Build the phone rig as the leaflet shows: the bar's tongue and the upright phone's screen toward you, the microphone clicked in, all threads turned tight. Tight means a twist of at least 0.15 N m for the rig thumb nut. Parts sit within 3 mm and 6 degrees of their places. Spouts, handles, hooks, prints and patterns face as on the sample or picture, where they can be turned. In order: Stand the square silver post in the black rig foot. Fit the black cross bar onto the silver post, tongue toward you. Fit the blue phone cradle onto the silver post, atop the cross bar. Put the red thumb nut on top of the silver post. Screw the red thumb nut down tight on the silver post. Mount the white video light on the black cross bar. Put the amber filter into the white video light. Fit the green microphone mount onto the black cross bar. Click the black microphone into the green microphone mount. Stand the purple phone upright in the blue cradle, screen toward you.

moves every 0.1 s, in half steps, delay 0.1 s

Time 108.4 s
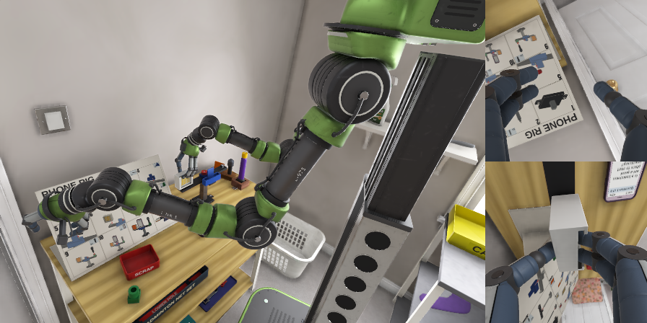C528 R457642477484596476578497438017t500483644i512517646m488517646e564604478 L398626372452583526417466455062t500540646i512461647m488461647e523606373

R502520500
R504520501
R504522501
R505522503
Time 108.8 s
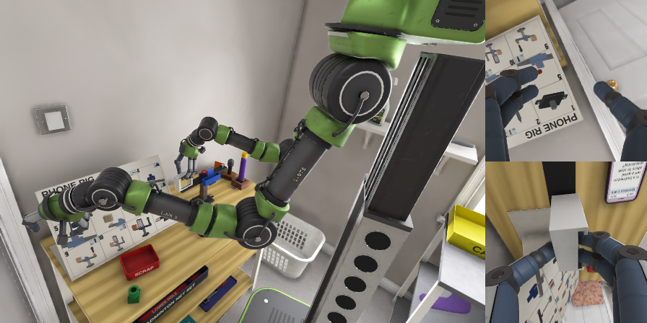C528 R457643477485596476578497438017t500483644i512517646m488517646e564604478 L398626372452583526417466455062t500540646i512461647m488461647e523606373

R505520503
R504516501
hold
hold
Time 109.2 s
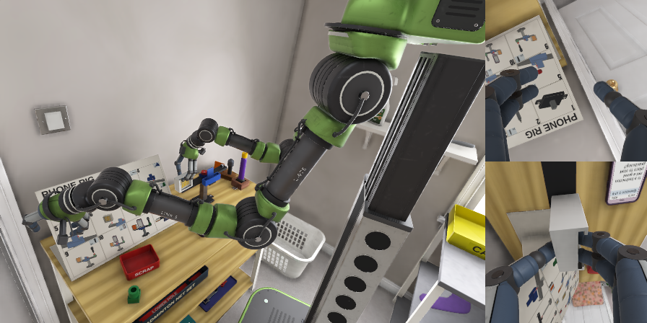C528 R457645477484596476578497438017t500483644i512517646m488517646e564605478 L398626371451583526417466455062t500540646i512461647m488461647e523606373

hold
R502508502t500516493i500485494m500485494
R502500502t500501500i500498500m500498500
R502500500500500500500t500499500i500501500m500501500
R502496500t500498500i500502500m500502500
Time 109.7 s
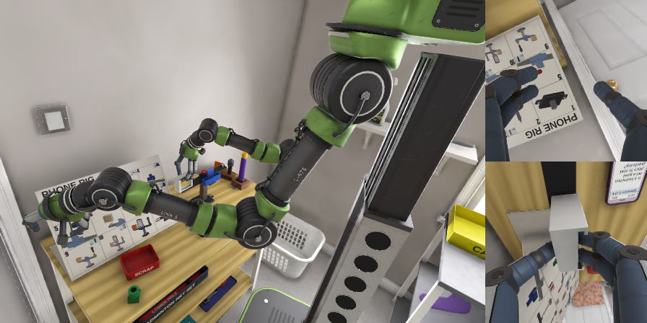C528 R457645477485596476578497438019t500482644i512518646m488518646e564605478 L398626372452583526417466455062t500540646i512461647m488461647e523606373

R502476500t500497500i500503500m500503500
R503448503t500493500i500508500m500508500
R507420515500506500500t500492501i500508500m500508500
R516410535502514498500
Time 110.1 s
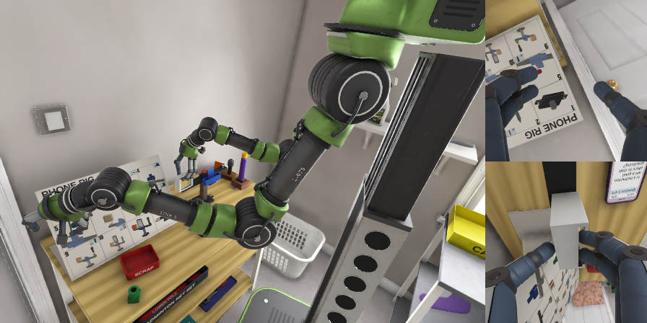C528 R456642477485596476578497438027t500478644i512522646m488522646e564605478 L398626372452583526417466455062t500540646i512461647m488461647e523606373

R526434568503530493500t500497501
R537468600504542489500
R545502623503550487500
R549520632503554487500
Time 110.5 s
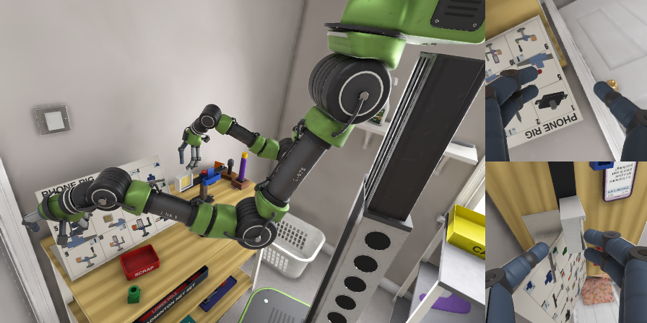C528 R460632487484597480567496426039t500472645i512528646m488528646e563604480 L398626372452583526417466455062t500540646i512461647m488461647e523606373

R549532634505554487500t500499500
R549536634505554487500
R549538634505554487500
R549540632505554487500
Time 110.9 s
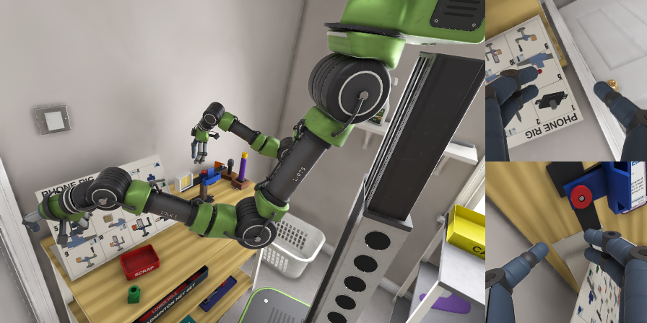C528 R468636508487598486543493410040t500471645i512528646m488528646e565604485 L398626372452583526417466455062t500540646i512461647m488461647e523606373

R549540632505554487500
R549542632505554487500
R549542632505554487500
R551544632507552486500
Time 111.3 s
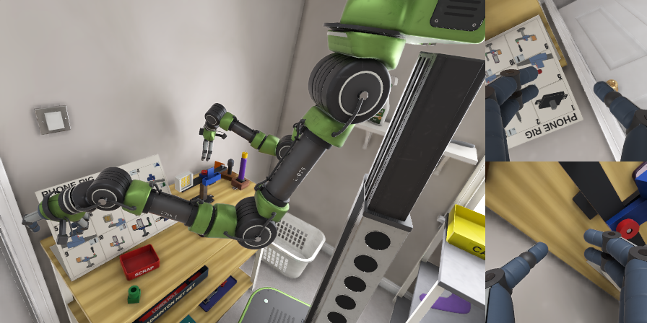C528 R474642526490599490519492402040t500471645i512528646m488528646e564604489 L398626372452583526417466455062t500540646i512461647m488461647e523606373

R551544632508552488500
R550546630508552488500
R548550630506552488500
R547554625506550488500
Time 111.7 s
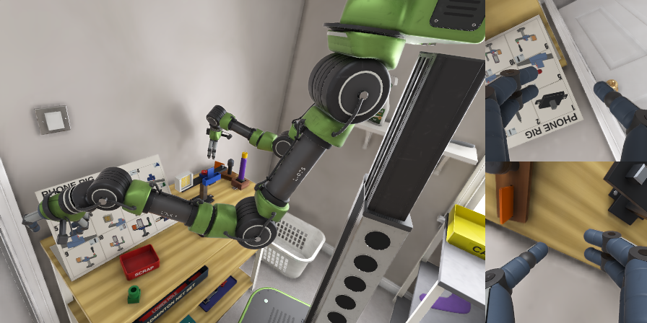C528 R483650549495600496487495401040t500471645i512528646m488528646e561601497 L398626372452583526417466455062t500540646i512461647m488461647e523606373

R544558613506546490500 L502498500
R538560592505538493500
R527558564505526495500
R516550535503516497500
